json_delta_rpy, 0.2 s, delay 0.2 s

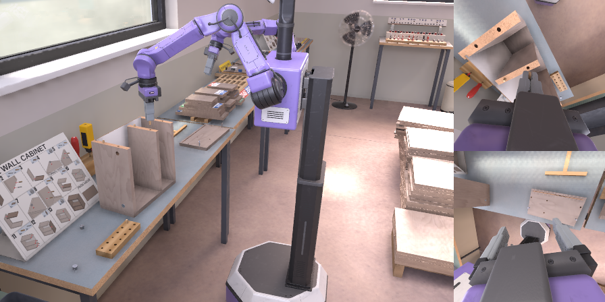R 463 -275 1171, 20 37 -91, 23 -92 -32, 94. L 501 329 1136, 0 0 -100, -67 74 0, 6. Base. Camera -160 1642 1663, 24 -88 -42, -96 -27 1

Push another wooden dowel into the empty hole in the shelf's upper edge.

{"left": {"grip": 0.00}}
